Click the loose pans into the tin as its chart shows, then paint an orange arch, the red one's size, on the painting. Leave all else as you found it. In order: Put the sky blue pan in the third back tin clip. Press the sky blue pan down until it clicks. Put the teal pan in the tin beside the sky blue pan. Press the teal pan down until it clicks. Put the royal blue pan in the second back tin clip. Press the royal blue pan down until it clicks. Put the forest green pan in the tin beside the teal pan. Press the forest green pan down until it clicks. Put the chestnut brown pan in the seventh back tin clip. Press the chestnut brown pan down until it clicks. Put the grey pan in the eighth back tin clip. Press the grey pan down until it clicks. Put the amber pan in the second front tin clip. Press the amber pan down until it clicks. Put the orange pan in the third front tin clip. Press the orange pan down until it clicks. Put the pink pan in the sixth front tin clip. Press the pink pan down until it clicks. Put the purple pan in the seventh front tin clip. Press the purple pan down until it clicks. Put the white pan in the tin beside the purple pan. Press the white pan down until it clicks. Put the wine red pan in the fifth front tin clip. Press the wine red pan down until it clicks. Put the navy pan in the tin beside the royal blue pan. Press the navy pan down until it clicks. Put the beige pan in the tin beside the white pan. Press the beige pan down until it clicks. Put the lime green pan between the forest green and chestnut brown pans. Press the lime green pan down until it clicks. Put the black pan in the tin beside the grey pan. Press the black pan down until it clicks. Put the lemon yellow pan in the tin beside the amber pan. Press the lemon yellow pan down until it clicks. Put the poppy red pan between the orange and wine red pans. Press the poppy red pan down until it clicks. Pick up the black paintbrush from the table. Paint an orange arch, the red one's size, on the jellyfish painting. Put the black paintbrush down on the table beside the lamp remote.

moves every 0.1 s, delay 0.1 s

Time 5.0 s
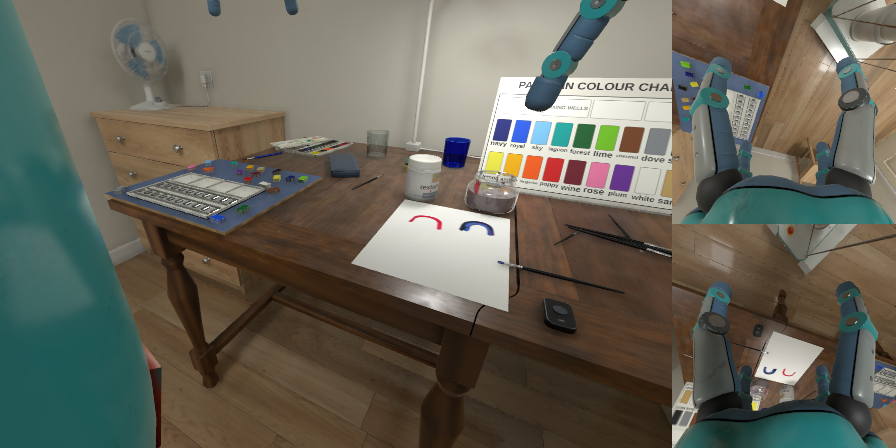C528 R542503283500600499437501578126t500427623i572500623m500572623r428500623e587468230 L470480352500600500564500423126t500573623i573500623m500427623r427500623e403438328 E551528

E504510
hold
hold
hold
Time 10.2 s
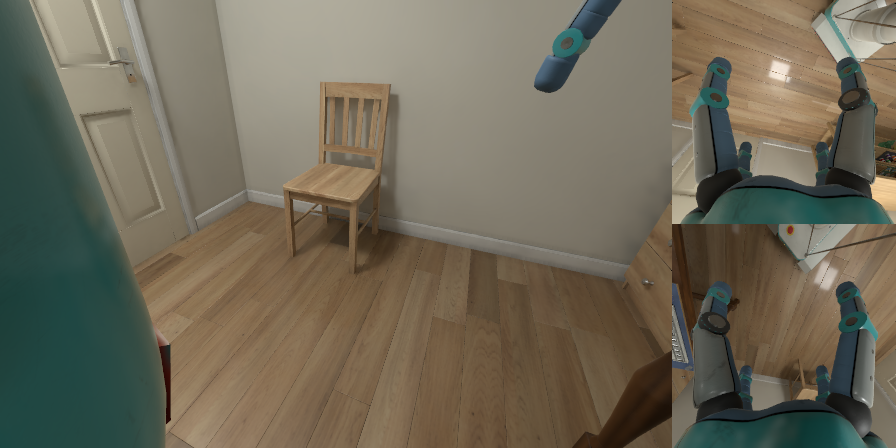C530 R543502283500600499438501579126t500427623i572500623m500572623r428500623e588467231 L472479353500600500563500422126t500573623i573500623m500427623r427500623e407437331 E552530

B555553478
B561552478
B564550478
L500499499 B566549477
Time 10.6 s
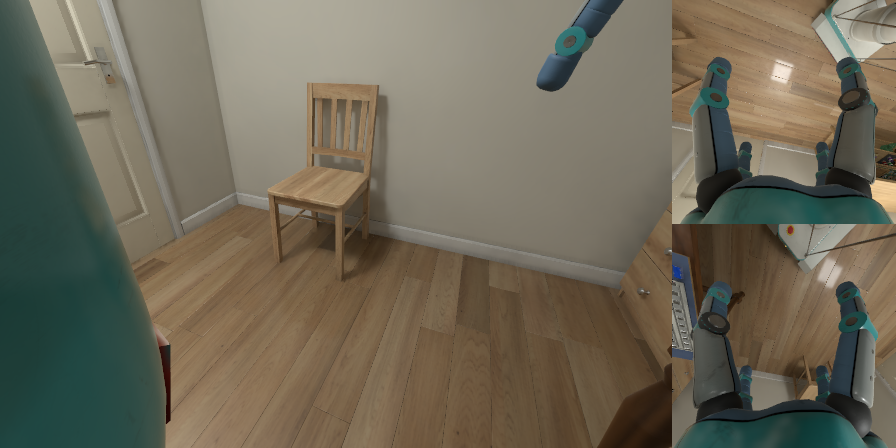C530 R543502282500600499438501579126t500427623i572500623m500572623r428500623e589467231 L472479353500600500563500422126t500573623i573500623m500427623r427500623e407437332 E552530

B567548477
B568547477
B565546477
B562545477
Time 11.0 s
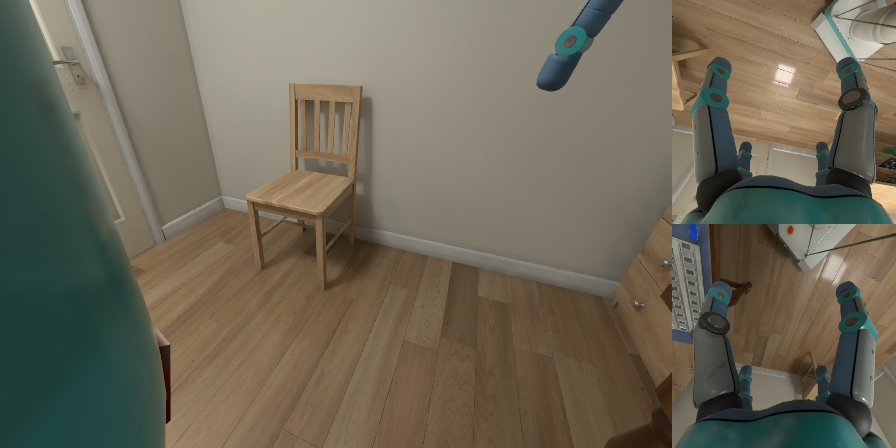C530 R543502282500600499438501579126t500427623i572500623m500572623r428500623e589467231 L472479353500600500563500422126t500573623i573500623m500427623r427500623e407437332 E552530

B556544477
B550543477
B542542477
B533542477
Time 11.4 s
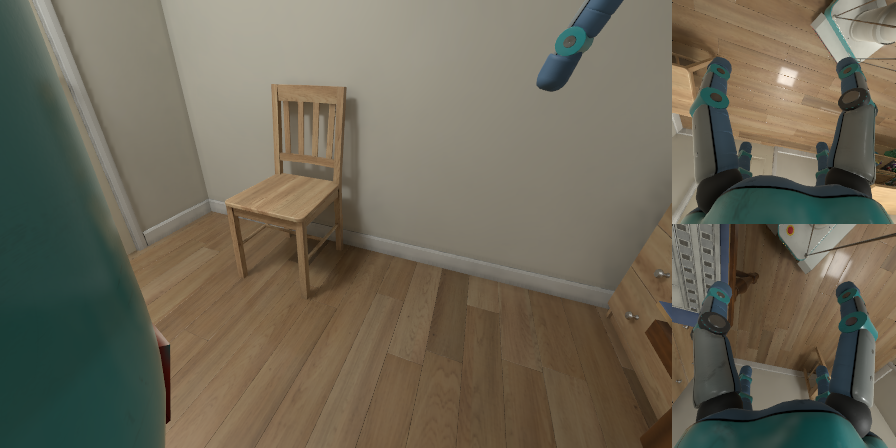C530 R543502282500600499438501579126t500427623i572500623m500572623r428500623e588467230 L472479353500600500563500422126t500573623i573500623m500427623r427500623e406437331 E552530

B524542476
B515541476
B505541475
B500541470
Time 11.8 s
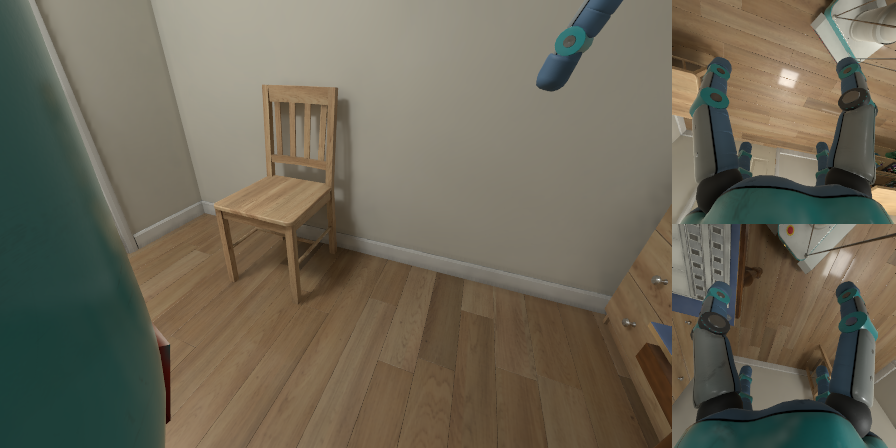C530 R543502282500600499438501579126t500427623i572500623m500572623r428500623e586467227 L472479353500600500563500422126t500573623i573500623m500427623r427500623e407437332 E552530

B498540479
B497539481
B497538470
B497536468
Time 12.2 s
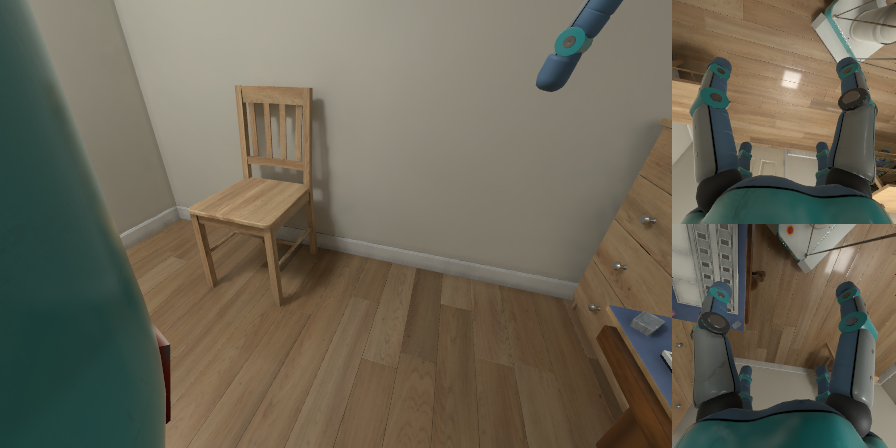C530 R543502282500600499438501579126t500427623i572500623m500572623r428500623e587467228 L472479353500600500563500422126t500573623i573500623m500427623r427500623e406437330 E552530

L501499500 B497535460
R500499500 B497534449
R501499499 B497533445
B497531440
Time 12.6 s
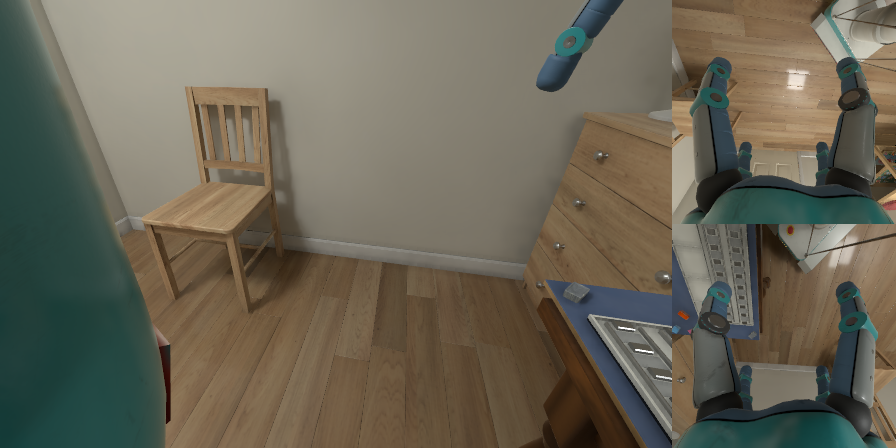C530 R543502282500600499438501579126t500427623i572500623m500572623r428500623e587467227 L472479353500600500563500422126t500573623i573500623m500427623r427500623e407437332 E552530

R500499499 L500499500 B497529434
L501499500 B498527431
B498525427
B499523421
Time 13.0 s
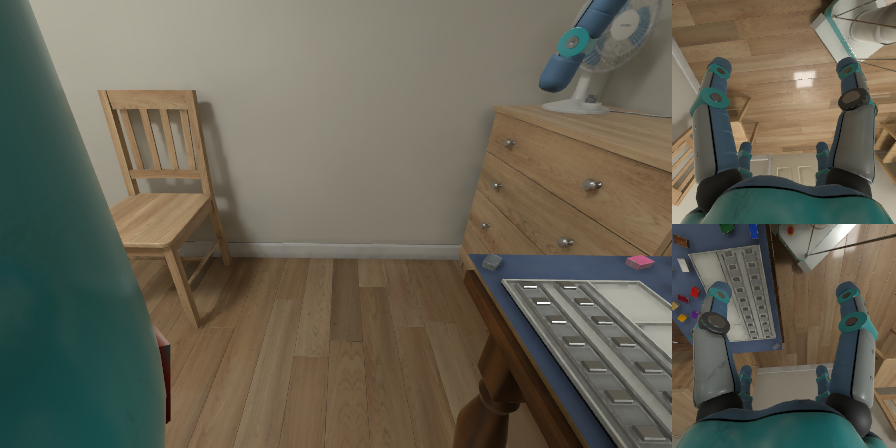C530 R543502282500600499438501579126t500427623i572500623m500572623r428500623e587468226 L472479353500600500563500422126t500573623i573500623m500427623r427500623e408438333 E552530

L501499499500501500500 B500520421
B500518419
L500499500 B500516418
R500499499 B501513421
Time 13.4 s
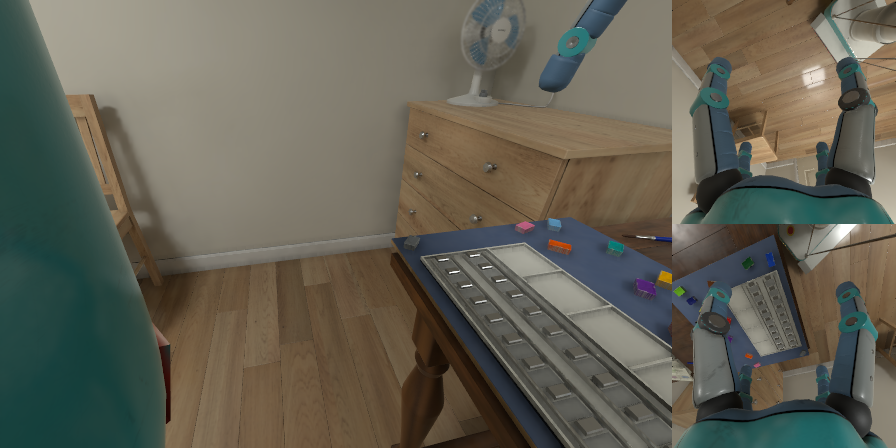C530 R543502282500600499438501579126t500427623i572500623m500572623r428500623e587468229 L472479353500600500562500421126t500573623i573500623m500427623r427500623e405438331 E552530

B501511425
B502509428
B503507433
B503505437
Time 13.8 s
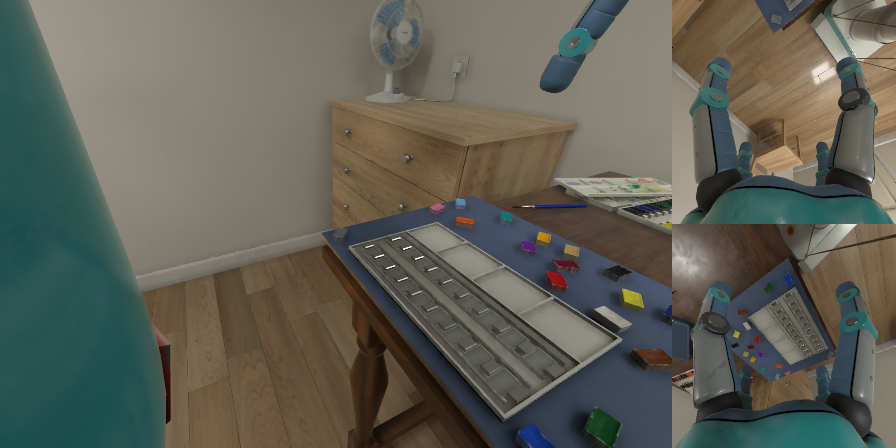C530 R543502282500600500438501579126t500427623i572500623m500572623r428500623e587468227 L472479353500600500562500421126t500573623i573500623m500427623r427500623e408438333 E552530

B503503442
L499499499 B504502450
B503500458
B502499466
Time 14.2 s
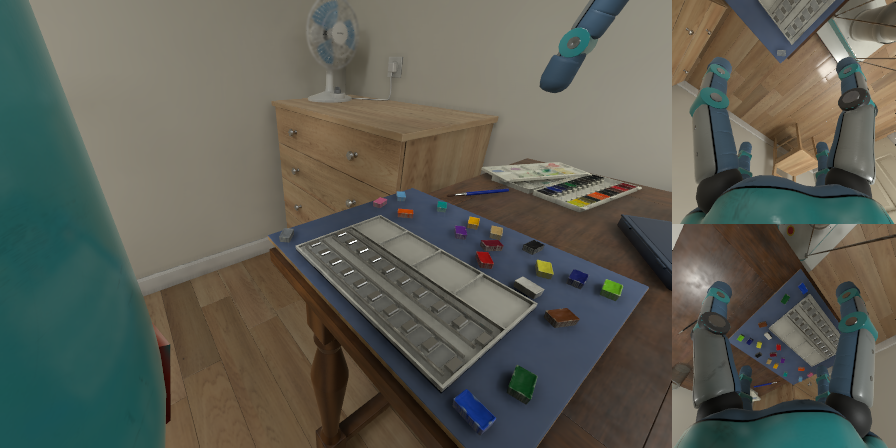C530 R543502282500600499438501579126t500427623i572500623m500572623r428500623e587468227 L472479353500600500562500421126t500573623i573500623m500427623r427500623e406438332 E552530

B501498476
B501497485
R498498500 L497498499500499500500
hold
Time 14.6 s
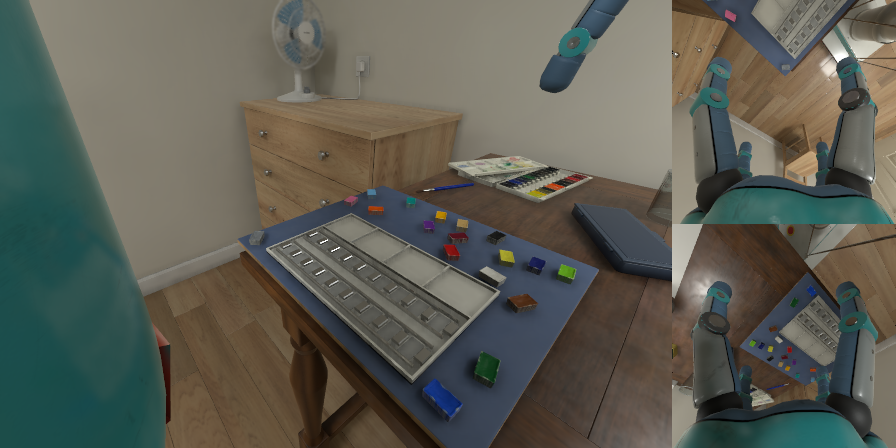C530 R543502282500600499438501579126t500427623i572500623m500572623r428500623e587467229 L472479353499600500562500422126t500573623i573500623m500427623r427500623e404437330 E552530

hold
hold
hold
hold
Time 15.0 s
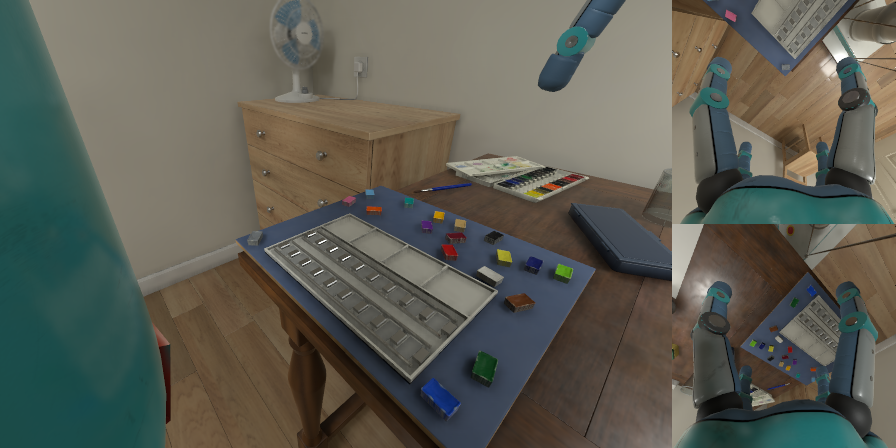C530 R543502282500600499438501579126t500427623i572500623m500572623r428500623e587467229 L472479353499600500563500422126t500573623i573500623m500427623r427500623e404437330 E552530

hold
B500500500 E497502
E479507
E451514
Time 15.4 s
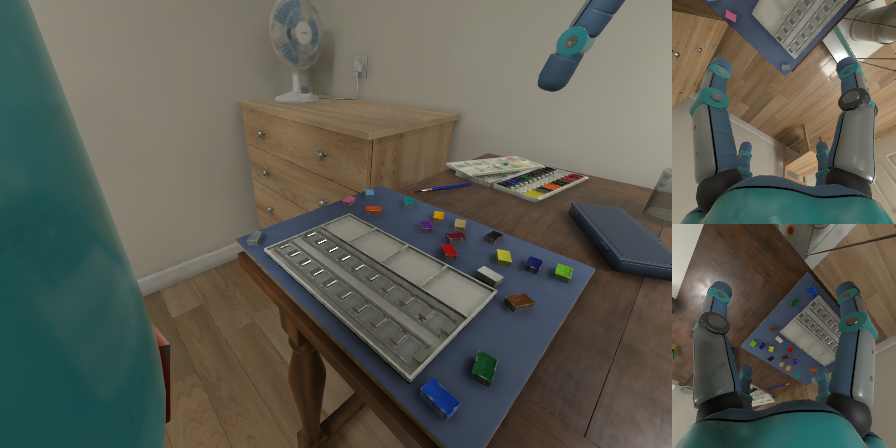C530 R543502283500600499438501578126t500427623i572500623m500572623r428500623e587467230 L471479353499600500563500422126t500573623i573500623m500427623r427500623e404437329 E552530

E425521
E417523
E431520
hold
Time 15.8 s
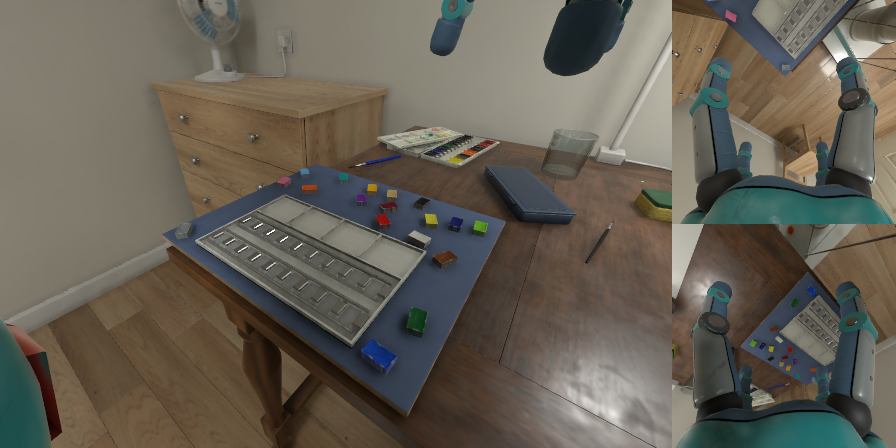C535 R525500293500600499418501557126t500427623i572500623m500572623r428500623e582465255 L436477340499600500583500444126t500573623i573500623m500427623r427500623e378435298 E535535

hold
hold
hold
hold
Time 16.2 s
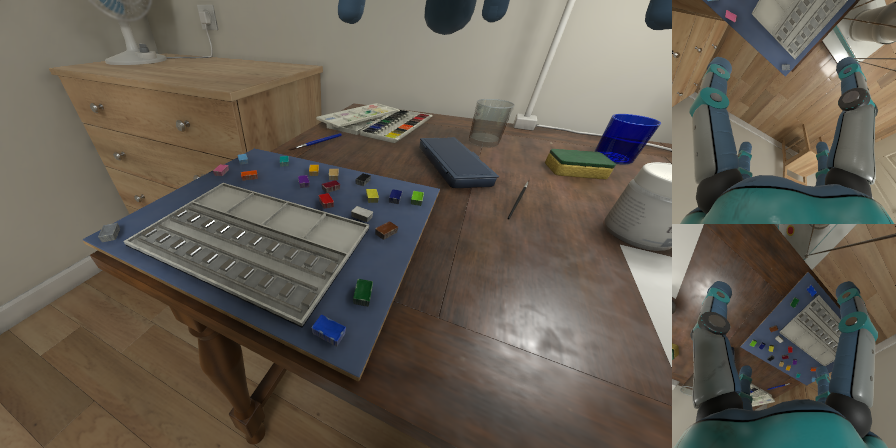C537 R518499296500600500412501548126t500427623i572500623m500572623r428500623e579465264 L425476333499600500588500453126t500573623i573500623m500427623r427500623e372434286 E529537

hold
hold
R512501492t500507500i493500500m500493500r507500500e517494494
R525504484t500512500i488500500m500488500r512500500e532487488
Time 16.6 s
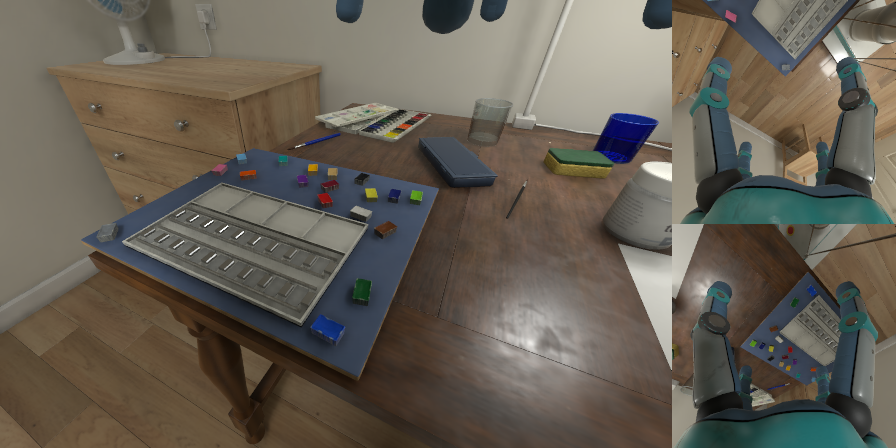C537 R518500295500600499412501548126t500428623i572500623m500572623r428500623e582464263 L425476333500600500588500453126t500573623i573500623m500427623r427500623e372434285 E529537

R537506478t500511500i489500500m500489500r511500500e543481480
R543508473t500509499i490500499m500490499r510500499e548486474
R547508471500500500500t500506500i490500500m500490500r510500500e548495470
R548510470t500505500i489500500m500489500r511500500
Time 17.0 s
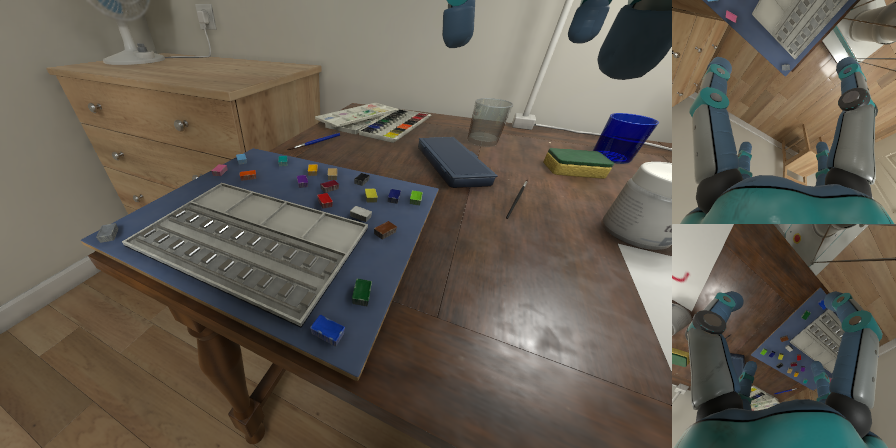C537 R535503285501600500412501548103t500441623i558500623m500558623r442500623e602459252 L425476333500600500588500453126t500573623i573500623m500427623r427500623e372435285 E529537

R548509471500500500500t500505500i488500500m500488500r512500500
R547508471t500506500i489500500m500489500r511500500
R547509471t500508500i489500500m500489500r511500500
R547509471t500508500i488500500m500488500r512500500
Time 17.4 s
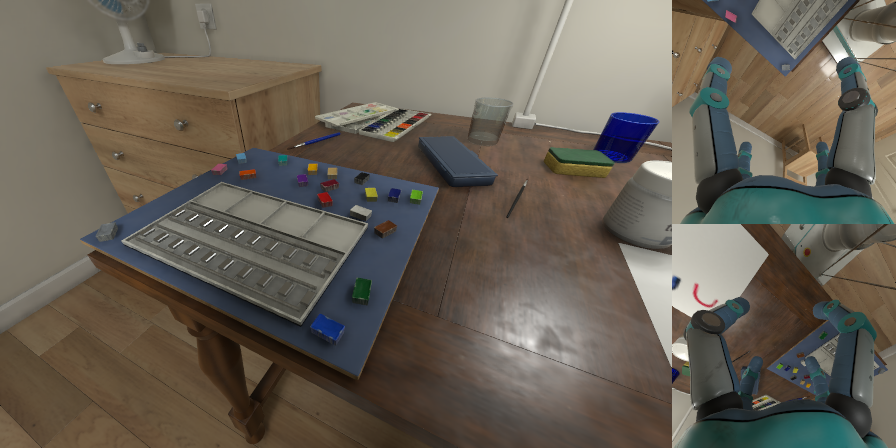C537 R556507273500600500412500548084t500448623i545500623m500545623r455500623e620462235 L425476333500600500588500453126t500573623i573500623m500427623r427500623e372435285 E529537

R547509471t500509500i488500500m500488500r512500500
R547509471t500508500i488500500m500488500r512500500
R547509471500500500500t500511500i487500500m500487500r513500500
R546508472t500512500i494500500m500494500r506500500
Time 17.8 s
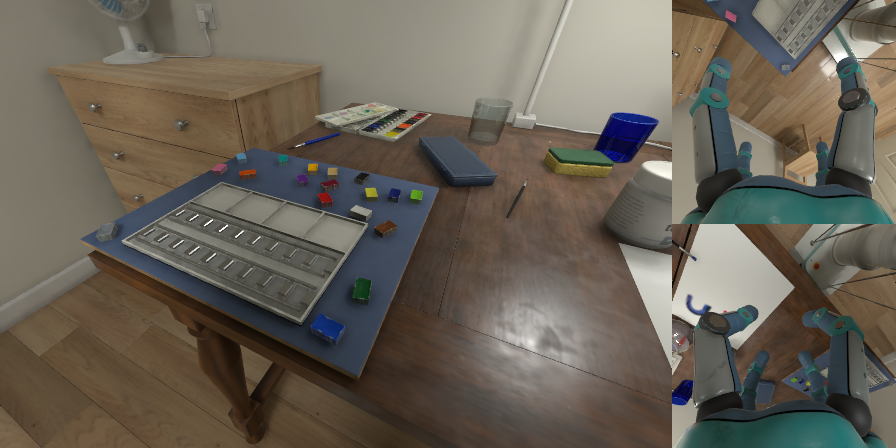C537 R576512260500600500412500548060t500458623i532500624m500532624r468500624e632464211 L425476333500600500588500453126t500573623i573500623m500427623r427500623e372435286 E529537

R537506477t500512500i494500500m500494500r506500500
R524504484t500512500e504492467
R512502493t500505498i488500496m500488496r512500496e502494483
Rt500503500i498500500m500498500r502500500
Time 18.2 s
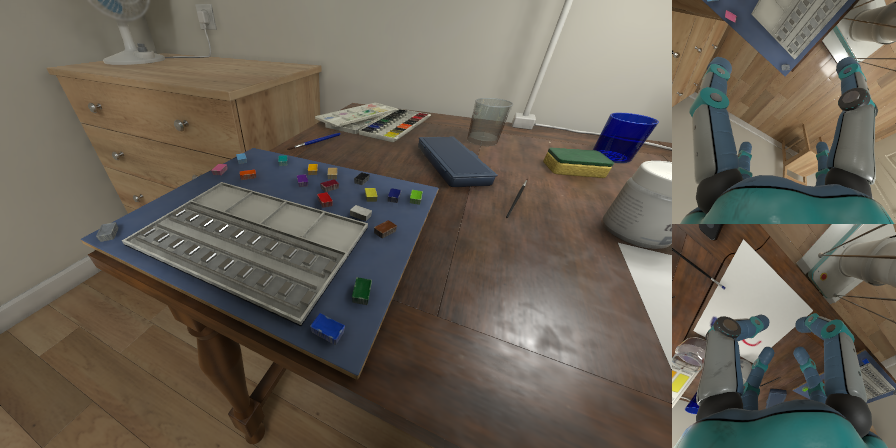C537 R590515252500600500412500548038t500473623i525500624m500525624r475500624e635461195 L425476333500600500588500453126t500573623i573500623m500427623r427500623e372434286 E529537

R500499500t500506498i492500497m500492497r508500497
Rt500513496i486500494m500486494r514500494
Rt500501500i501500500m500501500r499500500
Rt500497502i508500503m500508503r492500503
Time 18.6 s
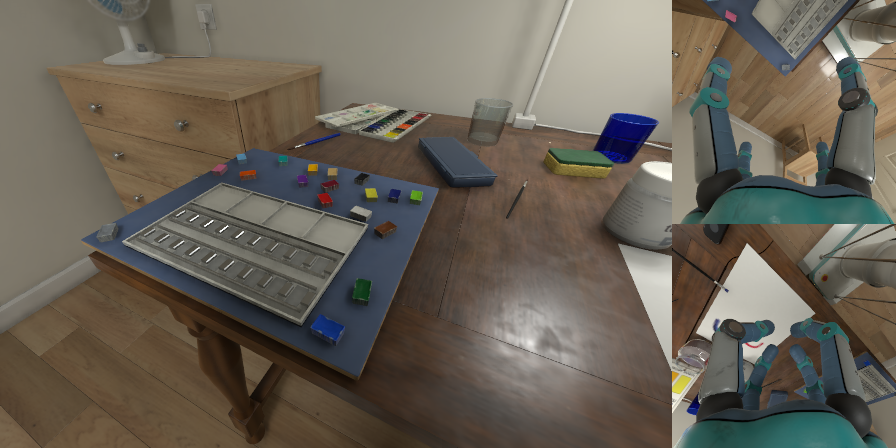C537 R590515252500600500412500548018t500482620i513500619m500513619r487500619e635462195 L425476333500600500588500453126t500573623i573500623m500427623r427500623e372435285 E529537

R500498499
hold
R499498500
R499498500i501500500m500501500r499500500
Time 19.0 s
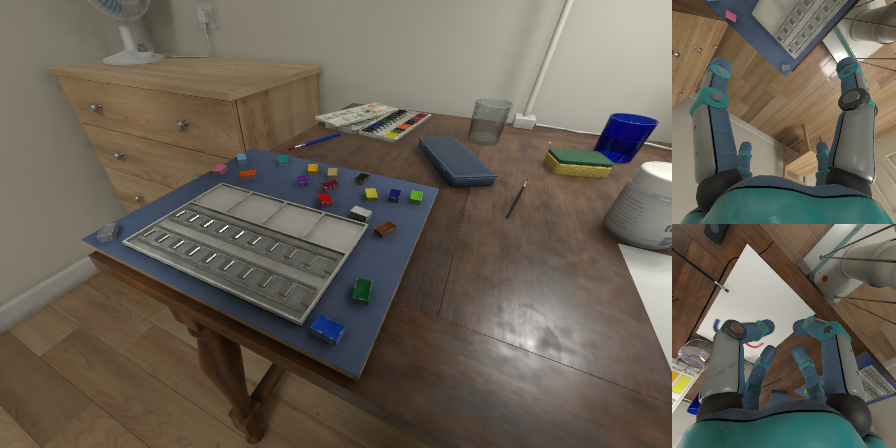C537 R590515252500600500412500548033t500477623i523500623m500523623r477500623e635461195 L425476333499600500588500453126t500573623i573500623m500427623r427500623e372434285 E529537

hold
hold
Li501500499r499500499
Li507500497r493500497
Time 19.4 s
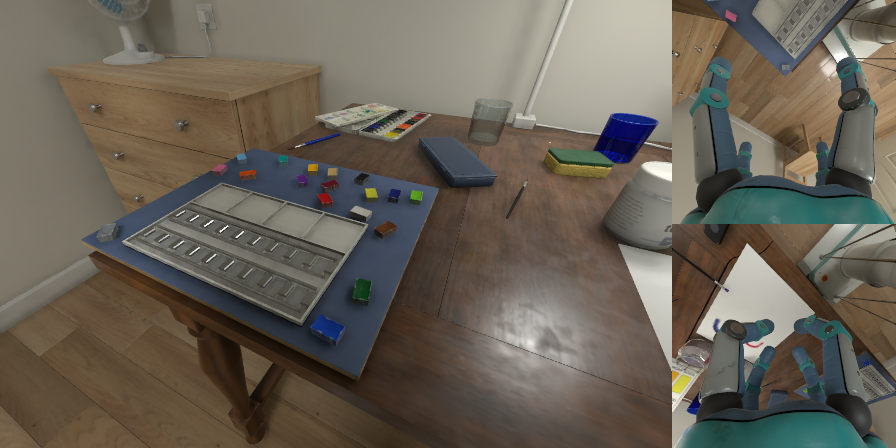C537 R590515252500600500412500548034t500476623i524500623m500524623r476500623e635461195 L425476333499600500588500453126t500573623i573500623m500427623r427500623e372434285 E529537

Li514500493r486500493
Li514500492r486500492
Li513500491r487500491
Li511500492r489500492
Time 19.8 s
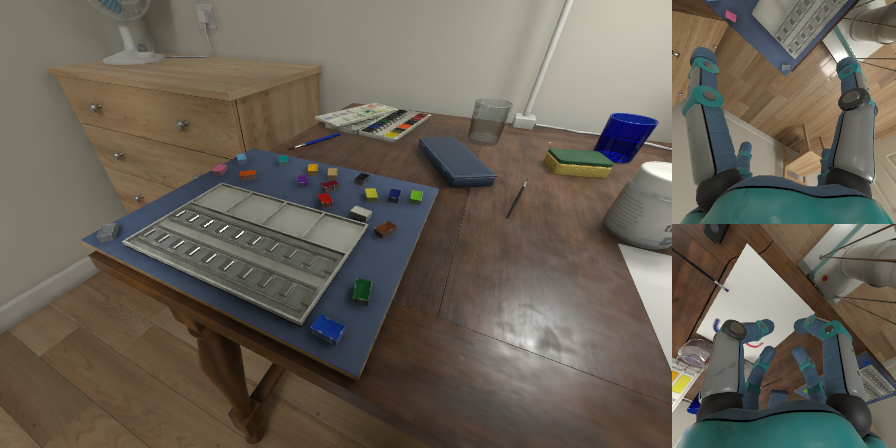C537 R590515252500600500412500548034t500476623i524500623m500524623r476500623e635461195 L425476333499600500588500453126t500573623i587500616m500427623r413500616e372434285 E529537

hold
Li505500496r495500496
Li503500497r497500497
L500499500i502500498r498500498
L500499504501501499500
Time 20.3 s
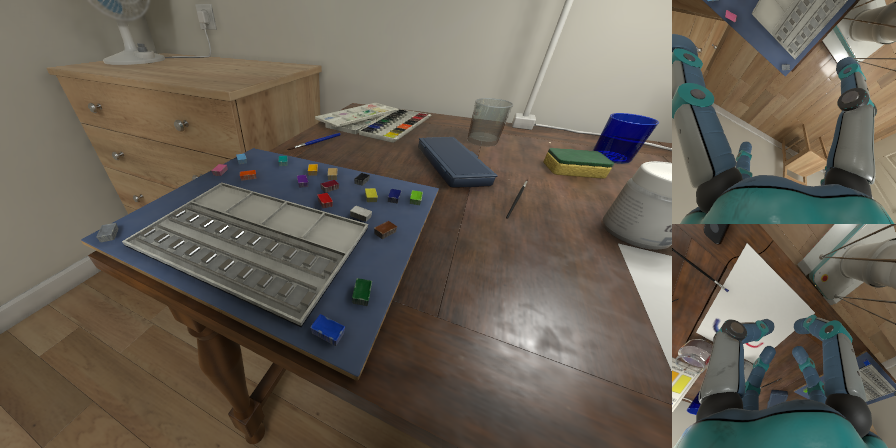C537 R590515252500600500412500548034t500476623i524500623m500524623r476500623e635461195 L425476333499600500588500453126t500573623i595500609m500427623r405500609e372435286 E529537

L500501512501503498500
L499502521502504496500
L500505529503506495500
L501508535504507495500
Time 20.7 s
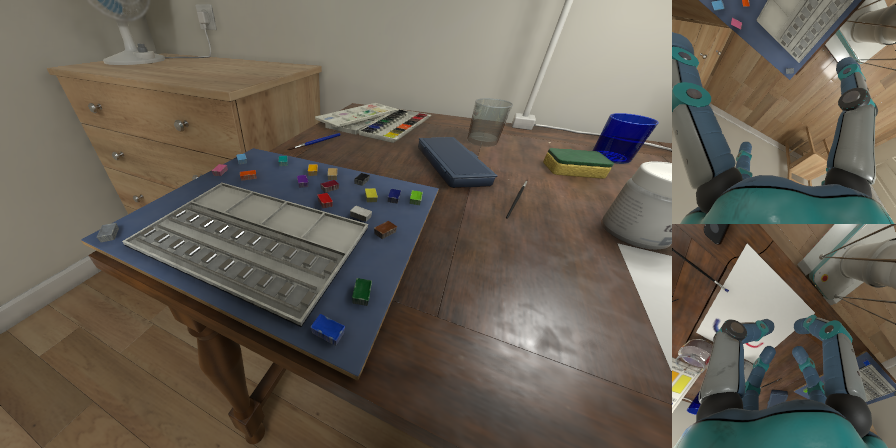C537 R590515252500600500412500548034t500476623i524500623m500524623r476500623e635461195 L425477340504600502586498449126t500573623i596500608m500427623r404500608e372440291 E529537

L502512541504508495500e505528527
L503516546504509495500
L506521548504511496500
L508528547503511497500
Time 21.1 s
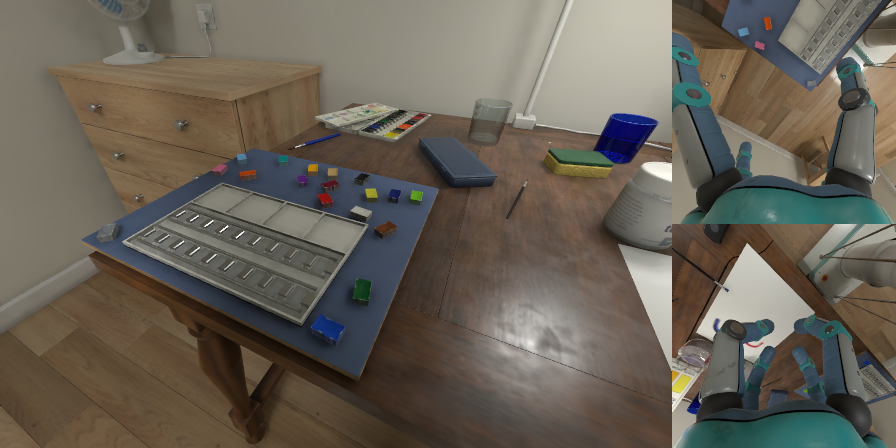C537 R590515252500600500412500548034t500476623i524500623m500524623r476500623e635461195 L426484358512599506578494438126t500573623i596500608m500427623r404500608e376453304 E529537

L512533546503512499500
L516537544503513501500
L520539539502513503500
L522540533501513504500
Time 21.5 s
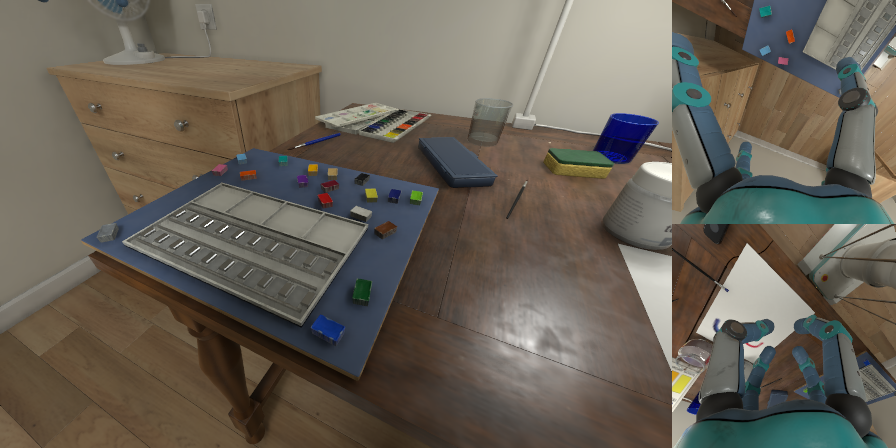C537 R590515252500600500412500548034t500476623i524500623m500524623r476500623e635461195 L431499378514599506565495425126t500573623i596500608m500427623r404500608e388467318 E529537

L524539527500513505500
L524536520499513506500e538522520
L524531515499513506500e536521515
L522526510500511506500e531517511
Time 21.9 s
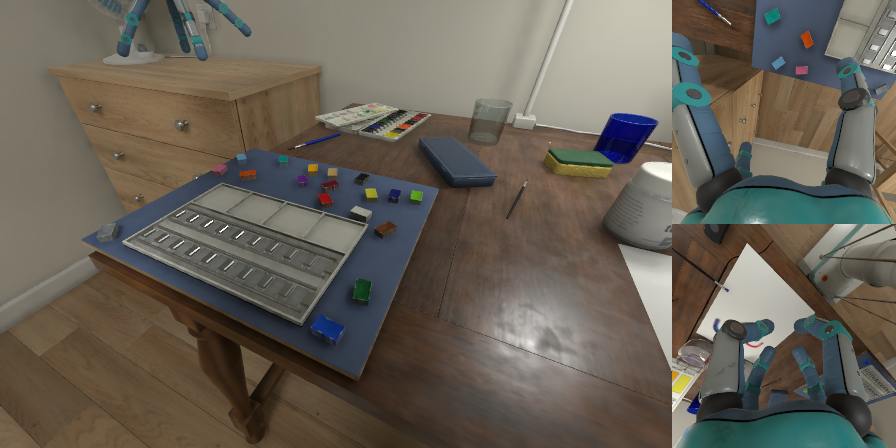C537 R590515252500600500412500548034t500476623i524500623m500524623r476500623e635461195 L441516389508600502550497413126t500573623i596500608m500427623r404500608e405477327 E529537

L518520507500509506500
L513515504500507505500
L509509502500505503500
L504503501
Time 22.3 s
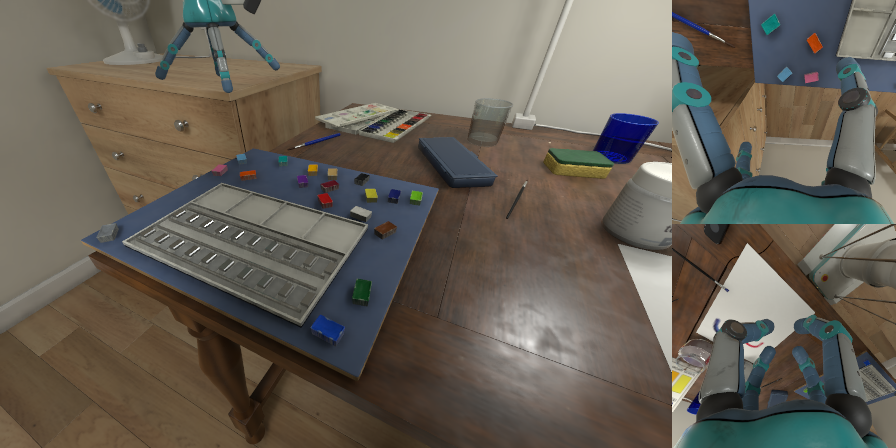C537 R590515252500600500412500548034t500476623i524500623m500524623r476500623e635461195 L448525392500600500539500408126t500573623i596500608m500427623r404500608e414480329 E529537

hold
hold
hold
hold
hold
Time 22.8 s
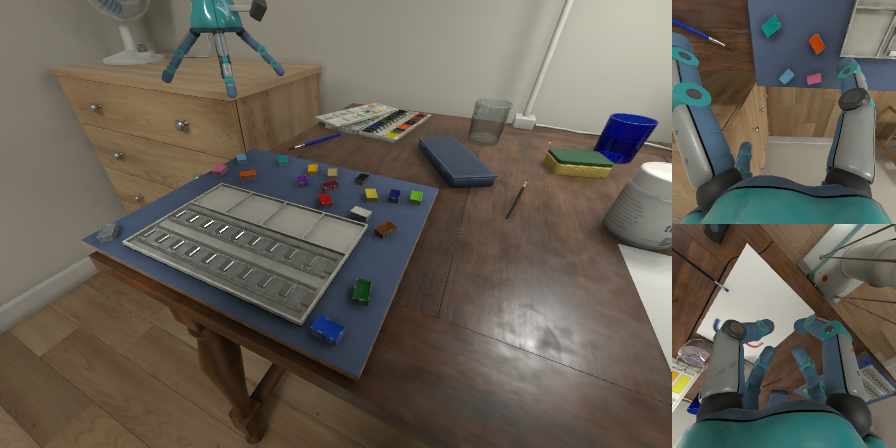C537 R590515252500600500412500548034t500476623i524500623m500524623r476500623e635461195 L449526392500600500537500407126t500573623i596500608m500427623r404500608e414480329 E529537

L499497498
hold
hold
hold
L500512499t500496500m500504500
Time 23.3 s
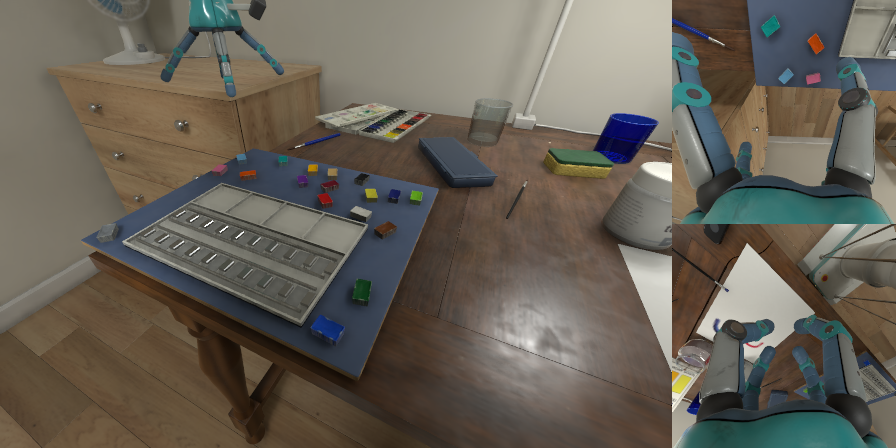C537 R590515252500600500412500548034t500476623i524500623m500524623r476500623e635461195 L448525392500600500538500407126t500573623i596500608m500427623r404500608e414480329 E529537

L500527499t500488500m500512500
L500540499t500488500m500512500
L500544500t500490500m500511500
L500538499500501500500t500493500m500511500
